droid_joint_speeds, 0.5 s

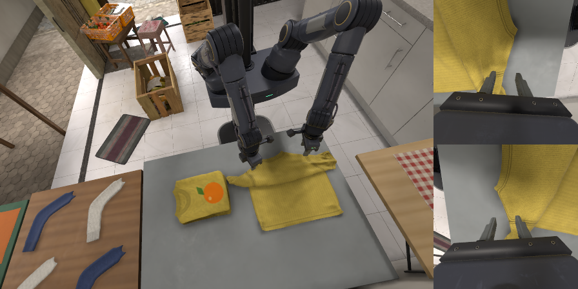R joints -24 57 -23 98 -1 31 -95, 478 -127 64, 0 0 -100, 96 27 -1, 42. L joints -9 53 -3 99 -33 34 -68, 474 128 65, 0 0 -100, -97 25 0, 43. Torso joints 572. Base. Camera 866 -241 911, -53 -1 -85, 20 97 -14

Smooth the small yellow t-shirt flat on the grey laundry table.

[0.06, 0.21, 0.08, -0.08, -0.07, -0.15, -0.09, 0.63, 0.01, 0.22, -0.02, -0.07, -0.09, -0.14, -0.04, 0.64, 0.000, 0.000, 0.000, 0.000]
